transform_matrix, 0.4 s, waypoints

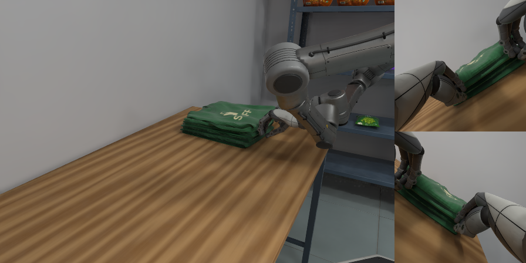R 579 -129 56, 57 4 -82, 82 6 57, 3, tips 17 41 135, 24 60 135, 6 60 135, -11 61 131. L 577 46 56, 57 -4 -82, -82 5 -57, 3, tips 17 -41 135, 24 -60 136, 6 -60 135, -11 -61 132. Base. Camera 246 1099 475, 48 -80 -36, -86 -52 0
right matrix: -0.074 0.819 0.569 0.579 0.997 0.061 0.041 -0.129 -0.001 0.571 -0.821 0.056; gripper: 0.003; thumb: 0.017 0.041 0.135; index: 0.024 0.060 0.135; middle: 0.006 0.060 0.135; ring: -0.011 0.061 0.131
left matrix: -0.066 -0.818 0.572 0.577 -0.998 0.052 -0.041 0.046 0.004 -0.573 -0.820 0.056; gripper: 0.003; thumb: 0.017 -0.041 0.135; index: 0.024 -0.060 0.136; middle: 0.006 -0.060 0.135; ring: -0.011 -0.061 0.132
base: 0.000 0.000 0.000

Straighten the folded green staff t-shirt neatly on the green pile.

right matrix: -0.074 0.817 0.572 0.581 0.997 0.060 0.044 -0.129 0.001 0.574 -0.819 0.053; middle: 0.006 0.061 0.136; ring: -0.011 0.060 0.132
left matrix: -0.066 -0.818 0.571 0.579 -0.998 0.052 -0.041 0.046 0.004 -0.572 -0.820 0.052; thumb: 0.017 -0.041 0.134; index: 0.025 -0.060 0.136; ring: -0.011 -0.062 0.132
